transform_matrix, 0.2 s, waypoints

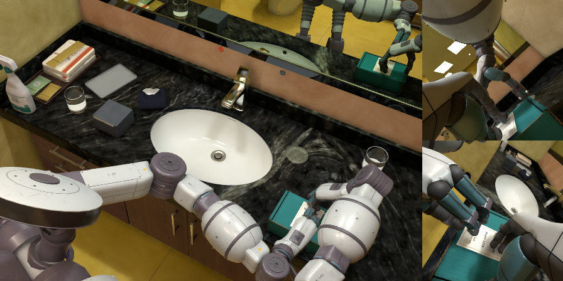R 884 -257 918, -1 -15 -99, -16 98 -15, 67, tips 21 14 154, 30 102 155, 6 101 154. L 791 -244 937, 63 32 -71, -72 -10 -68, 22, tips 21 -37 153, 30 -79 154, 5 -80 154. Base. Camera 50 -611 2242, 43 49 -76, 76 -65 2
right matrix: -0.987 -0.163 -0.010 0.884 -0.160 0.975 -0.154 -0.257 0.035 -0.150 -0.988 0.918; gripper: 0.067; thumb: 0.021 0.014 0.154; index: 0.030 0.102 0.155; middle: 0.006 0.101 0.154
left matrix: 0.291 -0.723 0.627 0.791 -0.942 -0.101 0.321 -0.244 -0.169 -0.683 -0.710 0.937; gripper: 0.022; thumb: 0.021 -0.037 0.153; index: 0.030 -0.079 0.154; middle: 0.005 -0.080 0.154
base: 0.000 0.000 0.000

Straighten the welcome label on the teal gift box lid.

right matrix: -0.986 -0.163 -0.018 0.884 -0.158 0.973 -0.167 -0.258 0.045 -0.162 -0.986 0.912; gripper: 0.072; middle: 0.005 0.110 0.156
left matrix: 0.290 -0.724 0.626 0.792 -0.942 -0.101 0.321 -0.244 -0.169 -0.682 -0.711 0.936; gripper: 0.023; thumb: 0.022 -0.036 0.153; index: 0.030 -0.078 0.154
